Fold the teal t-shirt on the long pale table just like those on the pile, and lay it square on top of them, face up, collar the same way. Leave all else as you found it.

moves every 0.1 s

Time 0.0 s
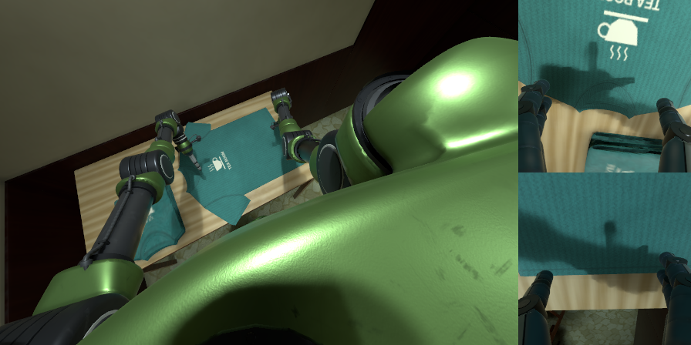C568 R534717397500600500447500585126t500425646i512574647m488574647e535634330 L413705353500600500553500415126t500575645i512426647m488426647e425608294

R500499498t500501500i500499500m500499500 L500498496t500499500i500501500m500501500
R501499498t500509500i500491500m500491500 L500500496501500501500t500491500i500509500m500509500
R502500496501500501500t500512500i500488500m500488500 L501502492503500502500t500488500i500512500m500512500
R503500495502500501500t500511500i500489500m500489500 L502504487504501502500t500489500i500511500m500511500
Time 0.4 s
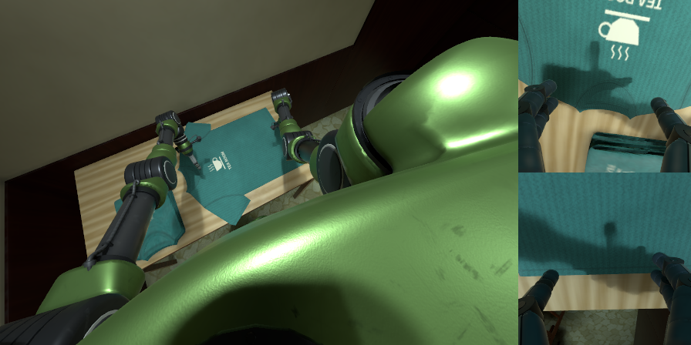C569 R534717396500600500447500585112t500435646i512564647m488564647e535635329 L413705352499600501553502415113t500566646i512436647m488436647e426612291

R504501493502501501500t500510499i500490499m500490499 L502505484505501503500t500489500i500511500m500511500
R505502493502501501500t500511500i500489500m500489500 L501505484506501503500t500489500i500511500m500511500
R505503493502501501500t500511500i500489500m500489500 L501507484506500504500t500489500i500511500m500511500
R505503494502500501500t500512500i500488500m500488500 L501508484506500503500t500489500i500511500m500511500
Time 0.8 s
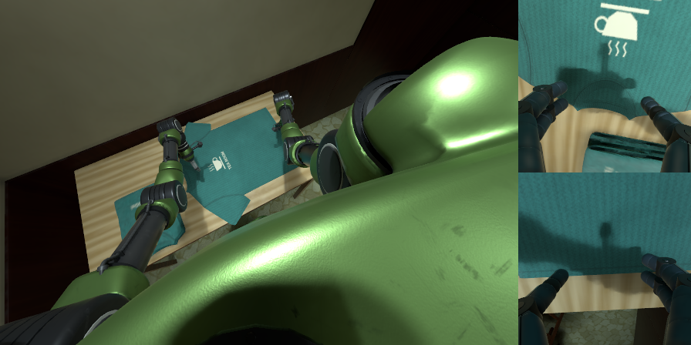C568 R536718395498600503448497585087t500447646i512551647m488551647e536637326 L414708348495600508552510415088t500553646i512448647m488448647e430628278

R505503493502500501500t500511500i500489500m500489500 L502509484506501503500t500489500i500511500m500511500
R506503493502501501500t500511500i500489500m500489500 L502509483506501503500t500489500i500511500m500511500
R506504492502501501500t500511500i500488500m500488500 L502509482505501503500t500489500i500512500m500512500
R507504491502501501500t500512500i500488500m500488500 L502509481504500503500t500489500i500512500m500512500
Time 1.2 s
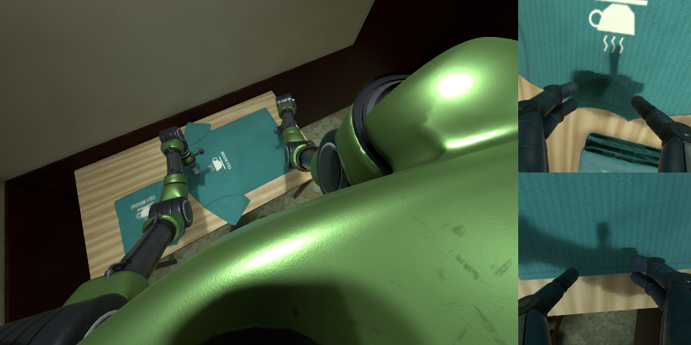C568 R538720393497600505449494586061t500460646i512538647m488538647e537639323 L414711342491599515550517415062t500540646i512461647m488461647e433636268

R507504492502500501500t500503500i500497500m500497500 L502510481503500502500t500499500i500501500m500501500
R507505492502500501500t500514497i500490498m500490498 L502510481503501502500t500490498i500507499m500507499
R507505492t500503499i500498499m500498499 L502510480503501502500t500495500i500504500m500504500
R507505491501501500500t500513497i500489498m500489498 L502510479503501502500t500490498i500508499m500508499
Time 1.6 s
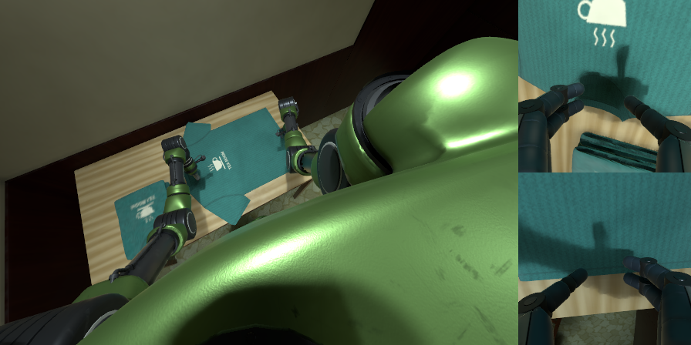C568 R541722391496600507449492586043t500470644i512531646m488531646e538641319 L415714336489598518549521416047t500532645i512468647m488468647e435641260

R507505491501501500500t500500501i500500501m500500501 L502511479t500481495i500516497m500516497
R507506491501501500500t500498501 L502511479502500501500t500495499i500504499m500504499
R507506492 L502511479502500501500t500505502i500497501m500497501
R507506492500501500500 L502511479t500511503
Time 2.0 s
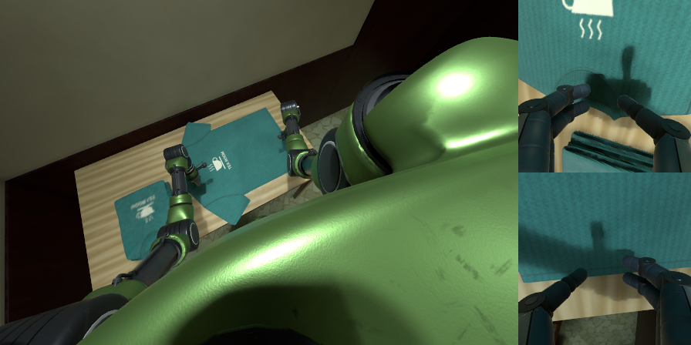C568 R543724388496600507450491586043t500470645i512530647m488530647e539643317 L416718330488597521549524416037t500527645i512473646m488473646e437645252

R507506492 L502511480500501500500i500495501m500495501
R507506492500501500500 L501511480499501499500
R507506492 L501511480498501498500
R506506493499501499500 L500511481497501498500
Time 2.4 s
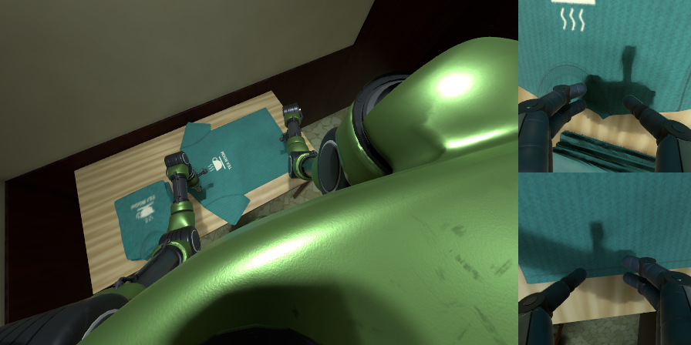C568 R546727386496600507451492587044t500469645i512530647m488530647e540644315 L416722323489598519548522415044t500531645i512470647m488470647e439647246

R506506493 L500511481496501498500
R506506493 L500511482495501498500
R506506493499500499500 L500510483495501497500
R506505493498500499500 L500510483495500497500
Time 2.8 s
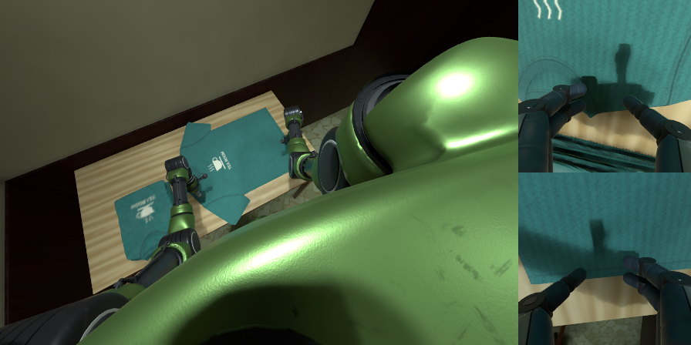C568 R548729384497600506451494587044t500469645i512530647m488530647e541644314 L416726317492599514548516414044t500531645i512470647m488470647e438648245

R505505494498501499500 L501510484495500497500
R505505494498501499500 L501509485495500497500
R504505495498501499500 L501509486494501497500
R504505495498500499500 L501508487494500497500
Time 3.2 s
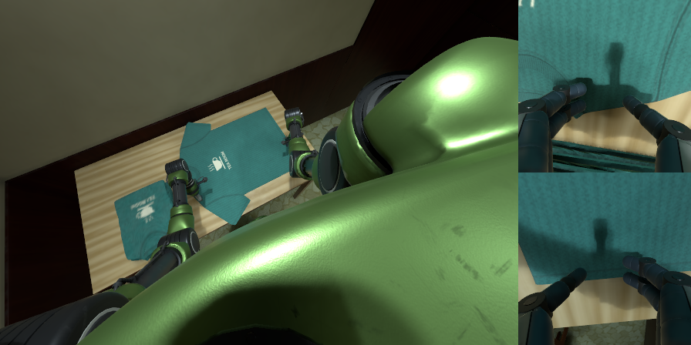C568 R549731382498600503452497588044t500469645i512530647m488530647e541643315 L417730312496600507548509413044t500531645i512470647m488470647e438648245

R504504496498500499500 L501508488495500497500
R504504495498500499500 L501507489495500497500
R503503495498500498500 L501507489495500497500
R502502496 L500505492496500498500
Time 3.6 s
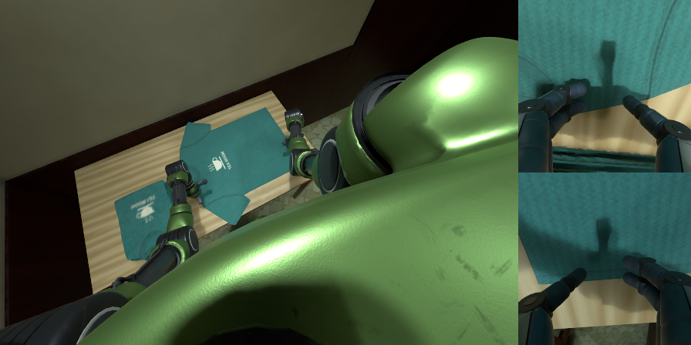C568 R551733381500600500452500588044t500469645i512530647m488530647e542643317 L417733308499600501548501412044t500531645i512470647m488470647e437647246

hold
hold
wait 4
R500498498 L500499498
hold
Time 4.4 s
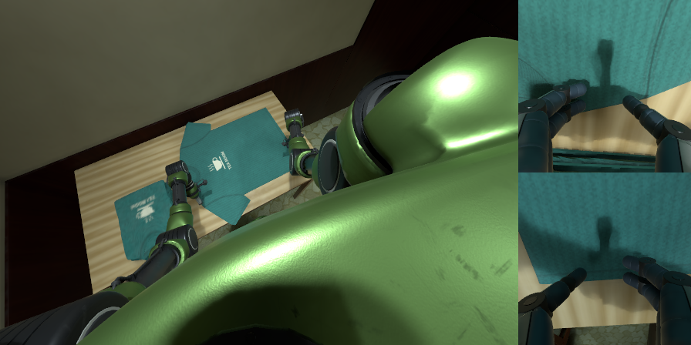C568 R551733381500600500452500588044t500469645i512530647m488530647e541642317 L417733308500600500548500412044t500531645i512470647m488470647e437647247

hold
R500499498
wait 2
R500500499 L500500499
R500503499 L500503499
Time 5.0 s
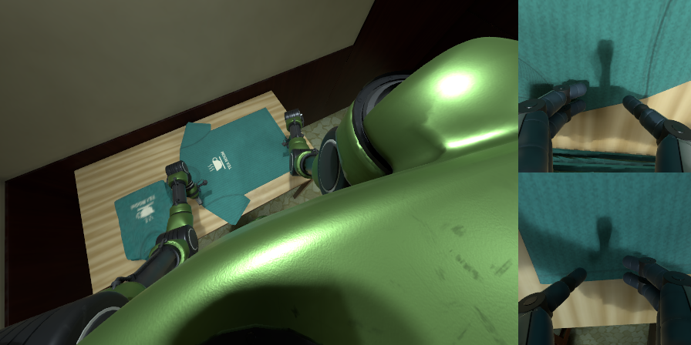C568 R551733381500600500452500588044t500469645i512530647m488530647e542643317 L417733308500600500548500412044t500531645i512470647m488470647e437647247

R500505499 L500506499
R500507499 L501508499
R500507499 L501508500
R499507499 L501508500
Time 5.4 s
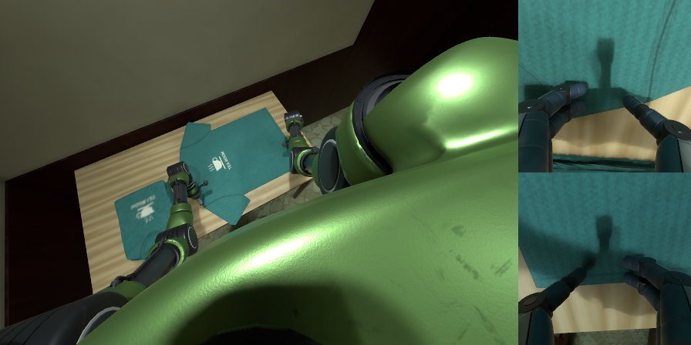C568 R551736381500600500452500588044t500469645i512530647m488530647e542642318 L418736308500600500548500412044t500531645i512470647m488470647e436646248

L500506499
L500504498
R500500498
R500501498 L500501499
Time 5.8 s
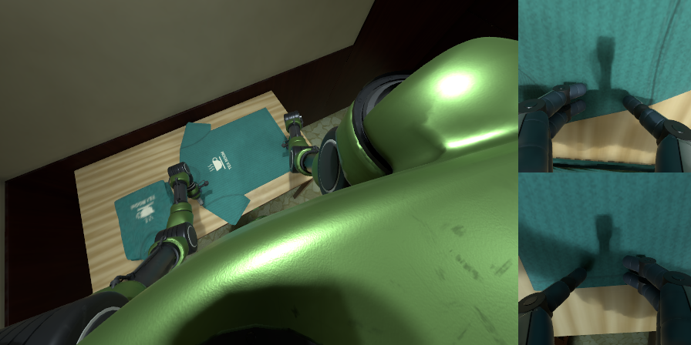C568 R551737381500600500452500588044t500469645i512530647m488530647e542641319 L418737308500600500548500412044t500531645i512470646m488470646e436646249

L500501499
R500501499 L500501499
R500501499 L500502498
R500501499
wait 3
R500501499t500499501
Li500499501m500499501
hold
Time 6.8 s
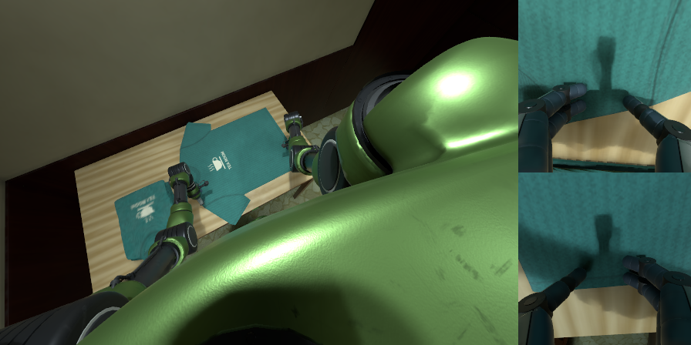C568 R551738381500600500452500588044t500469646i512530647m488530647e542641320 L418738308500600501548501412044t500531645i512470646m488470646e436646249

Ri500501500m500501500
Rt500499500
Rt500501500i500499500m500499500 Lt500499500i500500501m500500501
Rt500505500i500495500m500495500 Lt500495500i500505500m500505500
R500501498501500501500 L500502498500500500500
Rt500505500 Lt500495500i500506500m500506500
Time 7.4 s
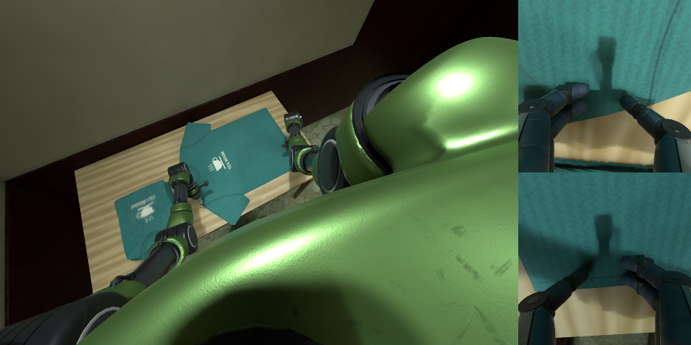C568 R551738381500600500452500588038t500472646i512527646m488527646e542641320 L418738309499600501548501412038t500528645i512472647m488473647e436646249

Rt500506500i500495500m500495500 L501502497500500500500t500495500i500505500m500505500
Ri500495500m500495500 L501502497t500495500i500505500m500505500
R500502499t500505500 Lt500495500i500505500m500505500
Rt500505500i500495500m500495500 Lt500495500i500505500m500505500
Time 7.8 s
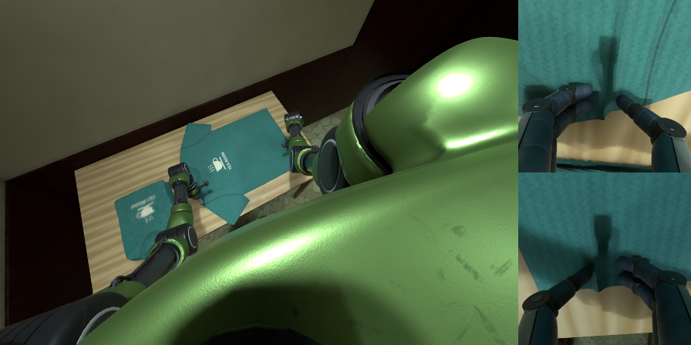C568 R551738381500600501452499588029t500477646i512523646m488522646e542641320 L418738309499600502548502412028t500522645i512477647m488477647e436646249

R500501499t500505500i500495500m500495500 Lt500495500i500505500m500505500
Rt500505500i500495500m500495500 Lt500495500i500505500m500505500
Rt500505500i500495500m500495500 Lt500495500i500505500m500505500
Rt500505500i500495500m500495500 Lt500495500i500505500m500505500
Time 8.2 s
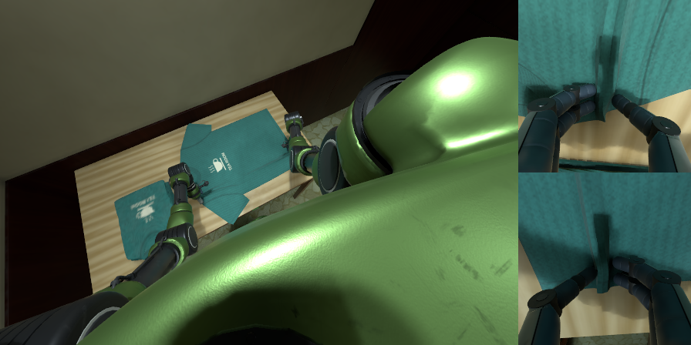C568 R551738381500600501452499588018t500482645i512518647m488517647e542641319 L418738308499600502548502412018t500517645i512482646m488482646e436646249

Rt500505500i500495500m500495500 Lt500495500i500505500m500505500
R500502498t500505500i500495500m500495500 Lt500495500i500505500m500505500
Rt500505500i500495500m500495500 Lt500495500i500505500m500505500
Rt500505500i500495500m500495500 Lt500495500i500505500m500505500
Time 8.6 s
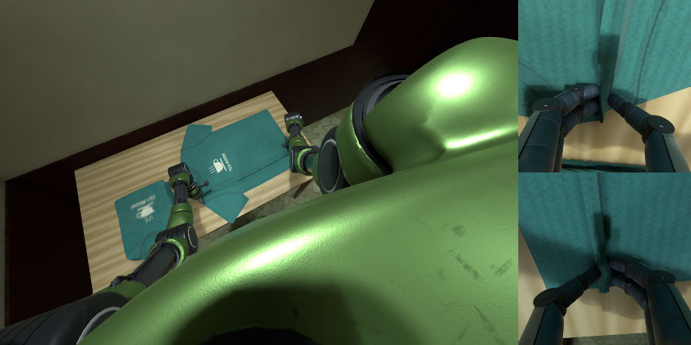C568 R551738381499600501452499588008t500487645i512513647m488512647e542641320 L418738309499600502548502412008t500512646i512486646m488487646e436646249

Rt500505500i500495500m500495500 Lt500495500i500505500m500505500
R500501498t500505500i500494500m500495500 Lt500494500i500505500m500505500
Rt500501500i500494500m500494500 Lt500494500i500505500m500505500
Rt500499500i500494500m500494500 Lt500496499i500505500m500505500
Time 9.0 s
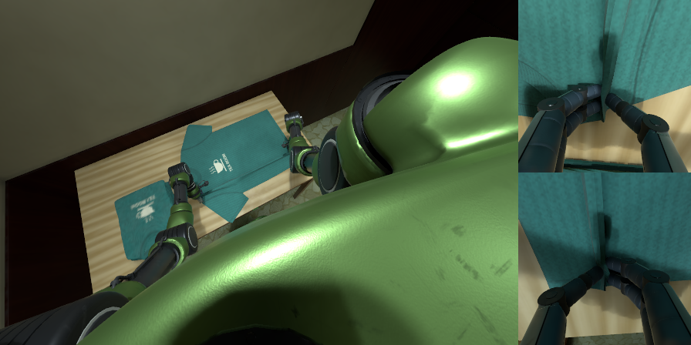C568 R551737381499600501452499588002t500490646i512509648m488508647e542642319 L418737309499600501548502412002t500509647i512489647m488489647e436646249

Ri500493499m500493499 Lt500499499i500506500m500501500
R500502498i500492499m500493499 Lt500496498i500502499m500502499
Ri500492499m500493499 Lt500484492i500510495m500511495
Rt500508497i500493497m500494497 Lt500474486i500518491m500519491
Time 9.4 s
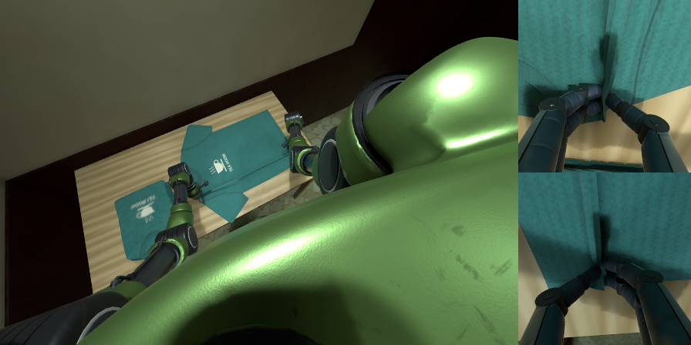C568 R551737381499600501452499588000t500487646i512505648m488504648e542642319 L418738308499600501548502412001t500508646i512490647m488490647e436646249

Rt500520490i500486492m500486492 Lt500469480i500523488m500524488
Rt500529483i500479487m500479487
Rt500530482i500478487m500478487 Lt500470481
hold
Rt500528484i500479488
hold
R500500499501500500500 L500501498500500500500
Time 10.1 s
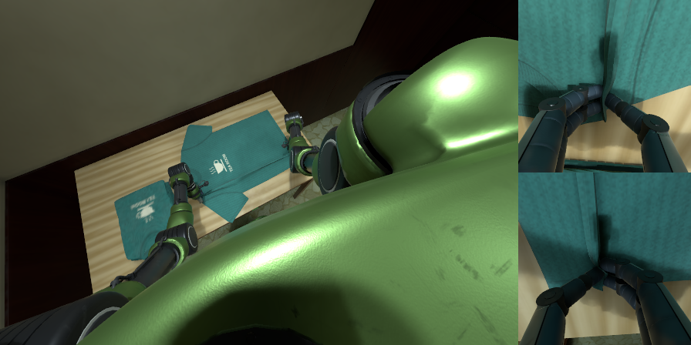C568 R551738381499600501452499588000t500491645i512503646m488503646e542642319 L418738308499600501548501412000t500508646i512491646m488490646e436646249

R499498500503501501500 L499498500502501501500
R498494501505501502500 L499495501504501502500
R498490503506500503500 L498491502506500503500
R498488503507500504500 L498488503507500504500
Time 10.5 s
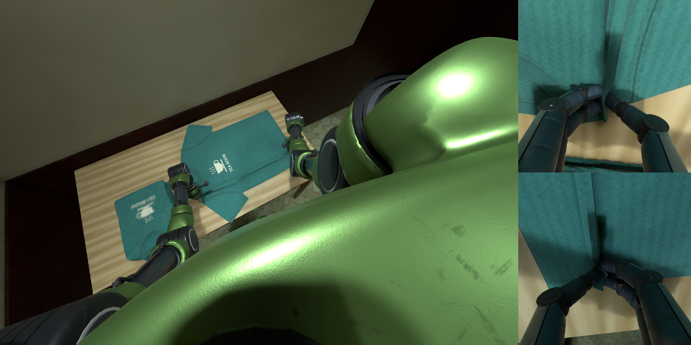C568 R551736381498600505453494588000t500491645i512503646m488503646e542643315 L417736309497600505547506412000t500508646i512491646m488490646e437647246

R498486504507500504500 L497487503507500504500
R497486503508500504500 L497486504507500504500
R497484505508500504500 L497486505508500504500
R496484505509500505500 L496484506509500505500
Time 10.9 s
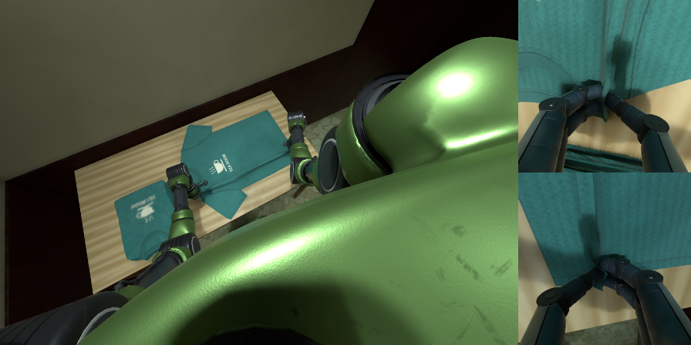C568 R549732383493599514453484587000t500491644i512503646m488503646e542646309 L416732311493599514547515413000t500507646i512491646m488490646e439649240

R496483506509500505500 L496483505509500505500
R496482506509500505500 L496482506509500505500
R496481506510500505500 L496482506510500505500
R496480507510500505500 L496481507510500505500
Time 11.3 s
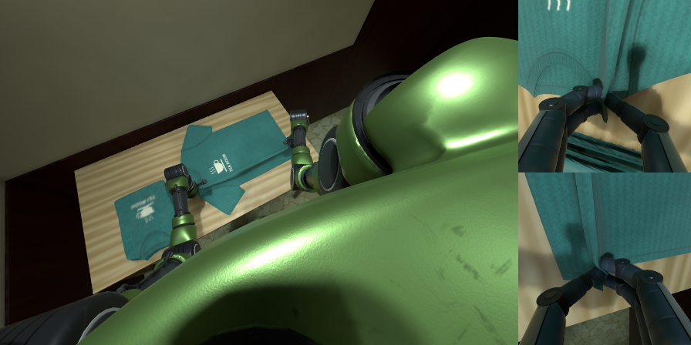C568 R548726386487596525454472585000t500491644i512503646m488503646e543648303 L415726314487596524546528415000t500507646i512491646m488490646e441650235

R496479507511500506500 L495480507510500506500
R496478508511500506500 L495478508511500506500
R495478508511500506500 L495478508511500506500
R495477508511500505500 L495477508511500506500
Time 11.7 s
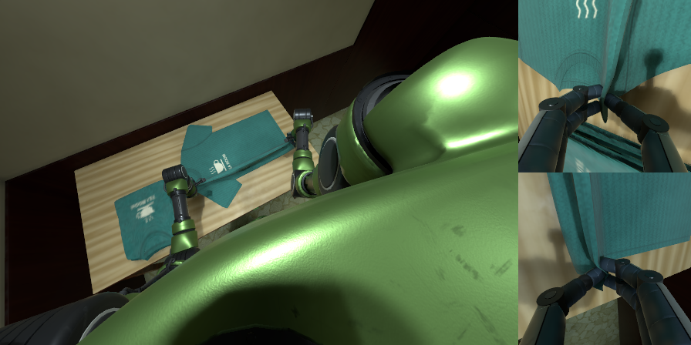C568 R546718390480591536457459580000t500491644i512503646m488503646e543649298 L413718317480591536543541420000t500507646i512491646m488490646e443651229

R494477509511500505500 L495478508511500506500
R494477509510500505500 L494477509510500505500
R494476510510500506500 L494477509510500505500
R495476509509500505500 L494477510510500505500
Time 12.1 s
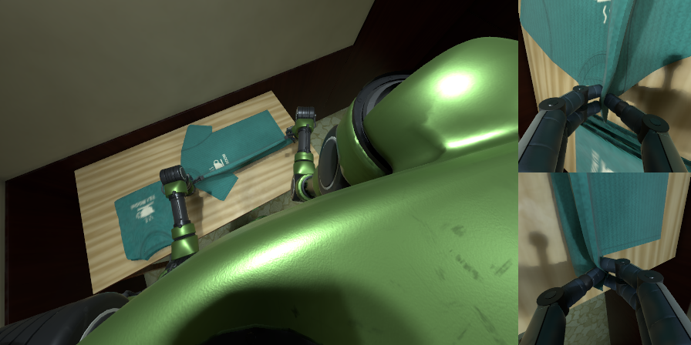C568 R544710394475585547460447574000t500491644i512503646m488503646e543650294 L411710321475585547540553425000t500507646i512491646m488490646e445652226

R495477509509500505500 L494477510509500505500
R494477509509500505500 L494477510509500505500
R494477510509500505500 L494477509508500504500
R494477510508500504500 L495478509508500504500
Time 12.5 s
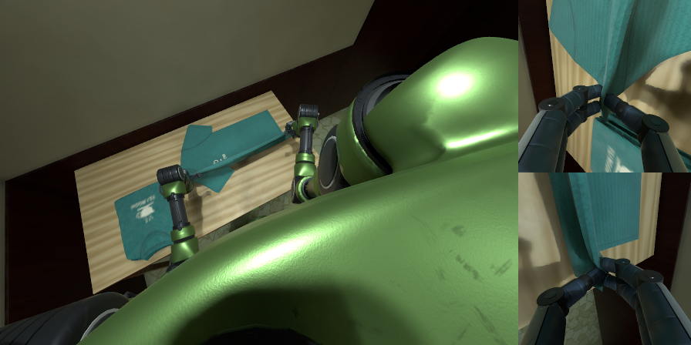C568 R542702397470577556463437568000t500491644i512503646m488503646e543651292 L409702325470578555537563432000t500507645i512491646m488490646e445652224

R495477510507500504500 L494478509508500504500
R494477509507500504500 L494478510507500504500
R495477509507500503500 L494478510507500504500
R494478509506500503500 L494478510506500503500
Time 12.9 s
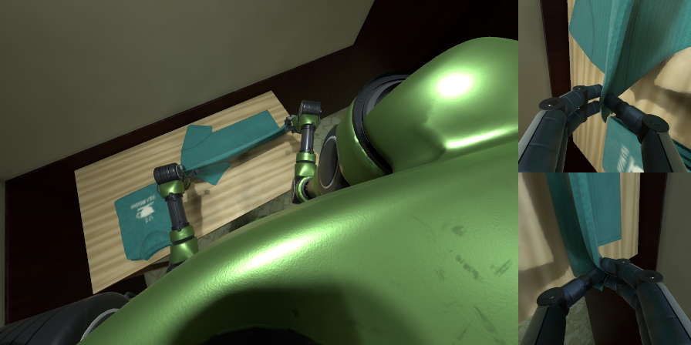C568 R540695401467571562466430563000t500491644i512503646m488503646e543651292 L407695329467571561534570437000t500507645i512491647m488490647e445652223

R495479509506500503500 L495479509506500503500
R495479509505500503500 L495479508505500503500
R495480508505500503500 L495480508505500503500
R495480508505499502500 L495481508505500502500
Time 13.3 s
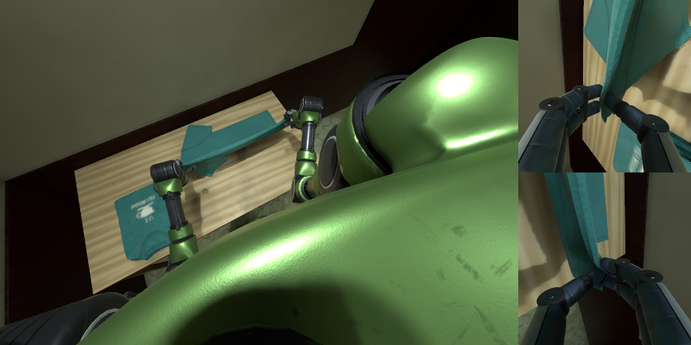C568 R538687405465566566469425558000t500491644i512503646m488503646e543650293 L405688332464566566531575442000t500507645i512490647m488490647e445652224

R495481507504499502500 L495482507504500502500
R495482507504500502500 L495483507504500502500
R496483506504500502500 L495483507503500502500
R496484506 L496484506503500502500
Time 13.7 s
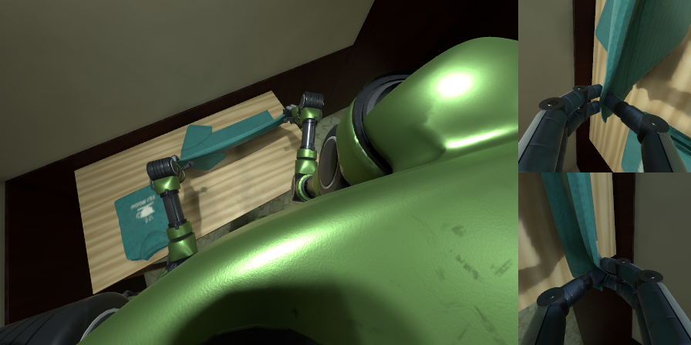C568 R536681408463562569471422555000t500491644i512503646m488503646e543650294 L403682335463562569530578445000t500507645i512490647m488490647e445652226

R496485506503500501500 L496485506503500502500
R496485506503500501500 L497486505
R497486505 L497487505502500501500
R498488504502500501500 L497488504502500501500
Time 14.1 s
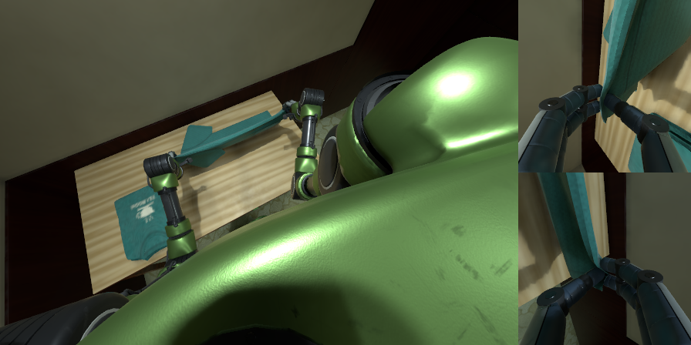C568 R535677410462559571471420552000t500491644i512503646m488503646e543650296 L402677338462560570528580447000t500507645i512490647m488490647e444651228

R498492502
hold
L499498499
hold
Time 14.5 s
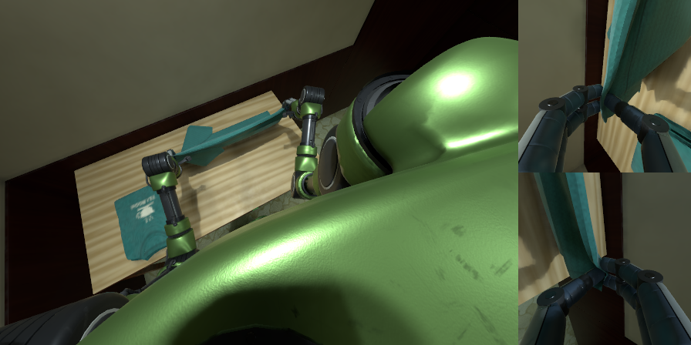C568 R535675411462559571472419552000t500491644i512503646m488503646e543650297 L402675339461559571528581448000t500507645i512490647m488490647e444651229

hold
hold
hold
hold
hold
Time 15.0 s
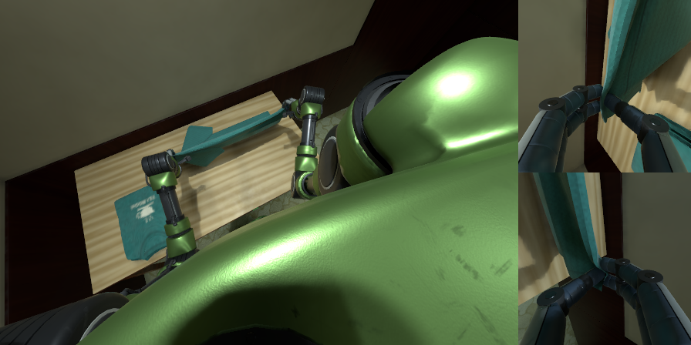C568 R535675411462559571472419551000t500491644i512503646m488503646e543650297 L401675339461559571528581448000t500507645i512490647m488490647e444651229

hold
hold
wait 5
R502500496 L501501495
R504501493 L503502492
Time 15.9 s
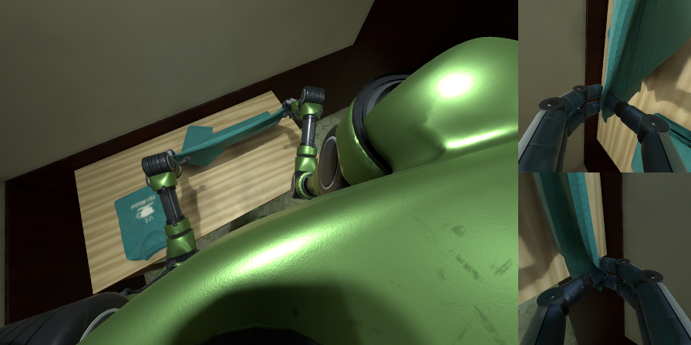C568 R535675411462559571472419552000t500491644i512503646m488503646e543650297 L402675338461559571528581448000t500507645i512490647m488490647e444651228

R506503490 L504503489
R506503489500500500500 L504503488
R506504489 L504504488499500499500
R506504489499500500500 L504505488
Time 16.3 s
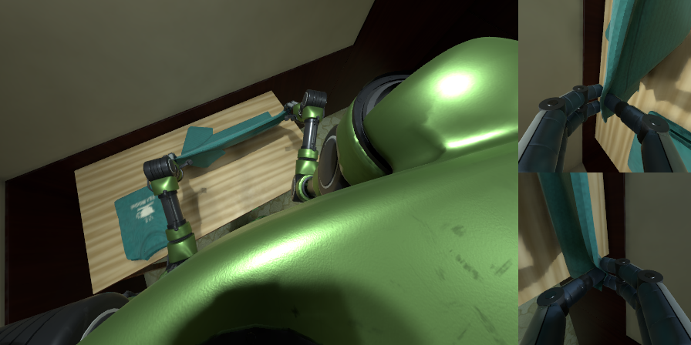C568 R537677407462559571472419552000t500491644i512503646m488503646e543650294 L403677335462559571528580448000t500507645i512490647m488490647e445652225

R506505489 L505506488
R507506489 L505507487
R507506488499500499500 L505506487
R507507487 L505507487499500500500
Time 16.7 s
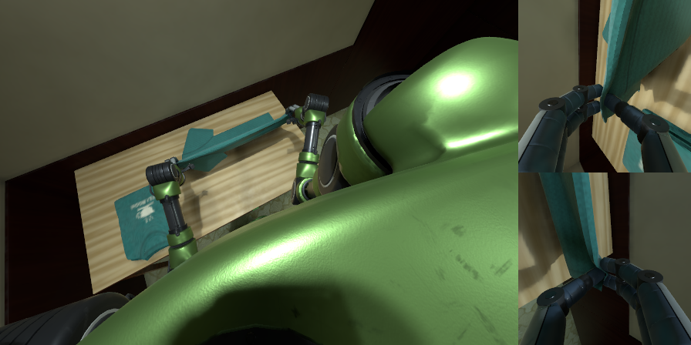C568 R539679404462560570472420553000t500491644i512503646m488503646e543651291 L405679331462560570528580447000t500507645i512490647m488490647e446652221

R507508487 L506508487
R507509488499500499500 L506509487499500499500
R506509488 L506510487499500499500
R506510487498500499500 L506511487498500499500
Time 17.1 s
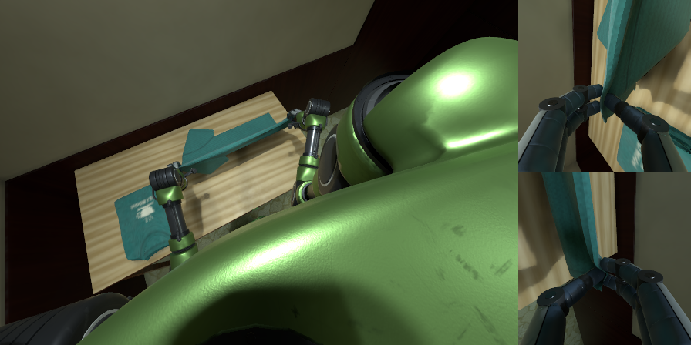C568 R541682400462561570471421554000t500491644i512503646m488503646e543651288 L407683327462561569529579446000t500507645i512490647m488490647e447652217

R506511487 L506511487
R507512487498500499500 L506512486498500499500
R507513487498500499500 L506513486498500499500
R507513486498500499500 L506513486498500499500
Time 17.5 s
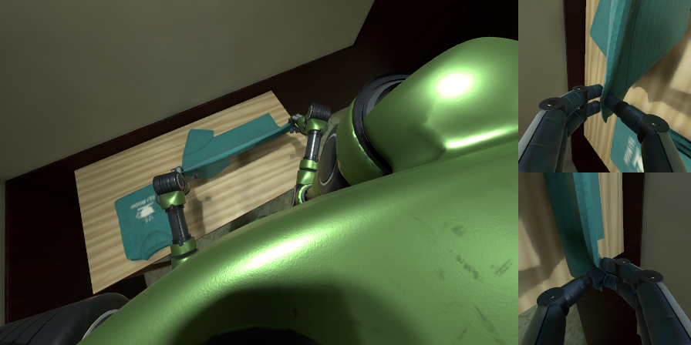C568 R544687396463563568470423556000t500491644i512503646m488503646e542652284 L409687323463564568530577444000t500507645i512490647m488490647e448652213

R507514487498500499500 L506514486498500499500
R507514486498500498500 L506515486498500499500
R506515486498500498500 L507515486498500498500
R506515486498500498500 L507516486497500498500
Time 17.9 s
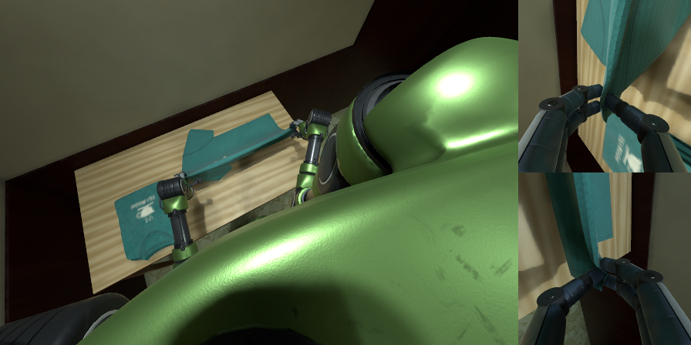C568 R546692391464566566468425558000t500491644i512503646m488503646e542652281 L412693318464566566531575442000t500507645i512490647m488490647e450651209

R507515486498501499500 L507515486
R507515486497501499500 L507515486498500499500
R507515486497500499500 L507515485498500499500
R507515486497500498500 L507515485497500499500
